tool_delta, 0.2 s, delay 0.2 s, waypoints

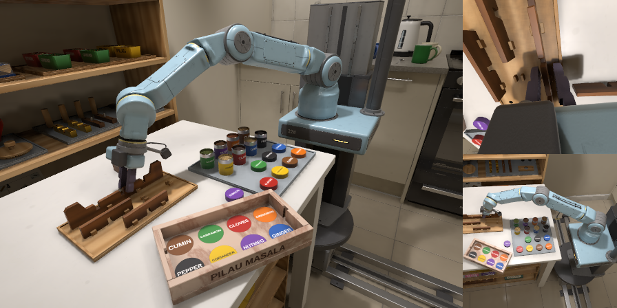R -268 361 541, -20 94 -28, -81 0 58, 20. Base. Camera 400, -2 46 89, 100 3 0

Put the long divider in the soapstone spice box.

R499501503500500501481 B500501500
